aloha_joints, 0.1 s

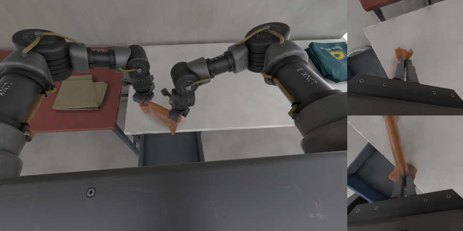R joints 81 7 -111 106 -68 -26 129, 446 -43 963, 19 8 -98, 83 -55 12, 8. L joints 82 10 -110 87 -71 -19 45, 545 108 963, 20 8 -98, 83 -55 12, 8. Torso joints 906. Base. Camera 115 -4 1583, 47 -4 -88, -7 -100 0
[1.439, 0.170, -1.917, 1.517, -1.236, -0.324, 0.780, 0.07, 1.416, 0.131, -1.934, 1.848, -1.181, -0.454, 2.255, 0.07, 0.906, 0.000, 0.000, 0.000]

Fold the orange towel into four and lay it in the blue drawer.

[1.444, 0.192, -1.939, 1.663, -1.251, -0.373, 1.059, 0.04, 1.426, 0.137, -1.968, 1.906, -1.181, -0.496, 2.153, 0.04, 0.906, 0.000, 0.000, 0.000]
